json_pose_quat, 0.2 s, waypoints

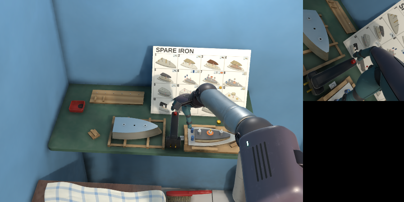R 512 -160 970, 2 0 -100, 97 -23 2, 96, tips 15 -12 123, 24 106 124, 6 106 126, -10 40 66, -21 39 60. Base. Camera -202 623 2014, 56 -48 -67, -66 -75 0
{"arm": {"position": [0.512, -0.160, 0.970], "rotation": [0.005, 0.783, 0.622, 0.009], "gripper": 0.096, "thumb": [0.015, -0.012, 0.123], "index": [0.024, 0.106, 0.124], "middle": [0.006, 0.106, 0.126], "ring": [-0.010, 0.040, 0.066], "little": [-0.021, 0.039, 0.060]}, "base": [0.000, 0.000, 0.000]}

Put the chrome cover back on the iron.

{"arm": {"position": [0.574, -0.102, 0.972], "rotation": [0.002, 0.848, 0.529, 0.011], "ring": [-0.010, 0.040, 0.065]}}
